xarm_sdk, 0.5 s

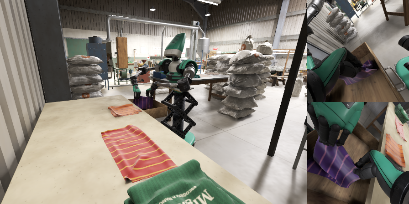R 479 -95 829, 1 -15 -99, 2 99 -15, 0, tips 15 37 125, 22 50 126, 5 51 127, -13 47 121, -27 49 109. L 337 -63 828, 0 -20 -98, 1 98 -20, 0, tips 12 -38 124, 22 -49 125, 1 -50 126, -12 -48 122, -27 -49 109. Base. Camera 1116 1373 1268, -47 -83 -29, -87 49 1
right.set_servo_cartesian([479.1, -95.0, 828.7, -171.5, 0.5, 179.1])
right.set_gripper_position(0)
right.move_thumb(14.7, 36.8, 124.6)
right.move_index(21.5, 49.8, 125.5)
right.move_middle(5.3, 50.5, 127.2)
right.move_ring(-12.9, 47.2, 121.3)
right.move_little(-27.1, 49.4, 109.5)
left.set_servo_cartesian([336.6, -62.7, 828.5, -168.7, 0.2, 179.7])
left.set_gripper_position(0)
left.move_thumb(11.7, -38.5, 123.7)
left.move_index(21.6, -49.0, 125.3)
left.move_middle(1.4, -50.2, 125.8)
left.move_ring(-12.3, -47.6, 121.7)
left.move_little(-27.2, -49.3, 109.0)
base.move(0.0, 0.0, 0.0)

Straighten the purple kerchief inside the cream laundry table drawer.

right.set_servo_cartesian([479.5, -74.4, 819.7, -171.5, 0.5, 179.1])
right.move_thumb(20.4, 76.8, 103.4)
right.move_index(17.8, 27.1, 113.7)
right.move_middle(4.9, 35.8, 119.0)
right.move_ring(-12.8, 46.9, 121.2)
right.move_little(-27.0, 49.3, 109.5)
left.set_servo_cartesian([336.7, -41.5, 818.2, -168.7, 0.1, 179.6])
left.move_thumb(19.9, -76.3, 103.1)
left.move_index(18.5, -26.9, 114.1)
left.move_middle(5.5, -38.0, 119.4)
left.move_ring(-12.2, -47.2, 121.5)
left.move_little(-27.1, -49.2, 109.0)
base.move(0.0, -0.1, 0.0)
